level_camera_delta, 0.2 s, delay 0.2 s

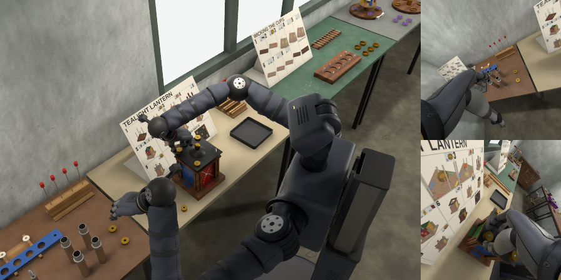R -123 1096 1068, 0 100 0, 63 0 77, 27, tips 15 26 125, 24 67 125, 6 67 125, -10 41 66, -21 39 59. L -205 939 640, 0 100 0, 90 0 -44, 96, tips 15 12 123, 21 -106 124, 4 -106 125, -13 -107 122, -28 -104 102. Base. Camera 1287, 0 70 71, 100 0 0

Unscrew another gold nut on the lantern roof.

R500501500500503500495t500504500i500498500m500496500r500500500l500500500 L500500501 B500500500
